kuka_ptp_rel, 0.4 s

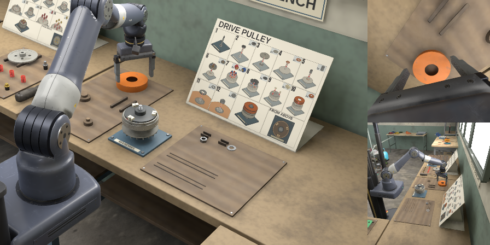R joints -20 59 50 0 71 139, 627 202 49, 0 -1 -100, -88 48 0, 110. Torso joints 447. Base. Camera -681 -969 1000, 68 49 -54, 61 -79 5

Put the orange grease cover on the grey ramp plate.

PTP_REL {A1 -0.01, A2 0.28, A3 0.22, A4 0.00, A5 -0.50, A6 0.01}
